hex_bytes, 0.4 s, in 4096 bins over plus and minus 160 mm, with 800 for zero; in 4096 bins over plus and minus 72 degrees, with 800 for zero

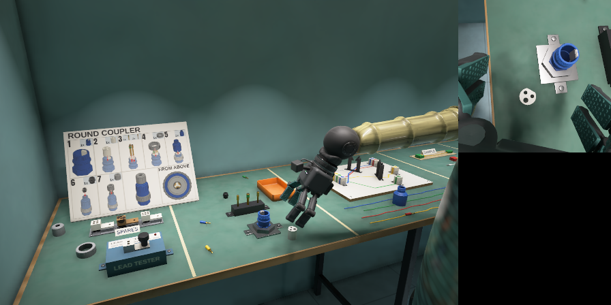R 162 411 736, -52 85 1, 3 1 100, 108. Camera 496, -1 31 95, 100 2 0

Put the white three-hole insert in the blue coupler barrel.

7637F89327FF7F4800AEA
